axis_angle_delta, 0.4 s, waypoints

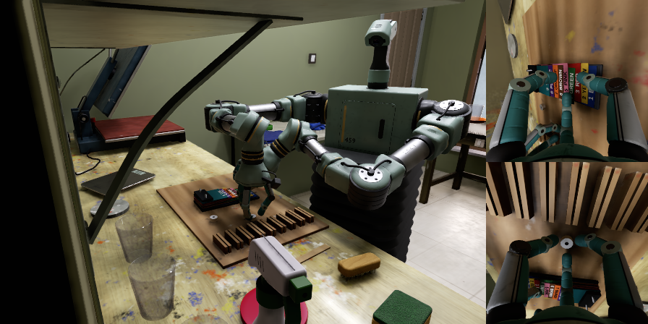R 495 -165 36, 0 -1 -100, 73 -68 0, 30, tips 0 -24 147, 20 12 146, -20 11 146. L 385 -286 56, 42 -57 -71, -89 -10 -45, 36, tips 0 26 146, 23 -13 146, -22 -13 146. Base. Camera 1116 298 445, -74 -59 -32, -62 78 -1

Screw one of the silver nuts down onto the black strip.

right position: -0.1 0.1 -1.4; gripper: 3.1; thumb: 0.0 0.0 0.0; index: 0.0 0.0 0.0; middle: 0.0 0.0 0.0
left gripper: 3.7; thumb: 0.0 0.0 0.0; index: 0.0 0.0 0.0; middle: 0.0 0.0 0.0
base: 0.0 0.0 0.0
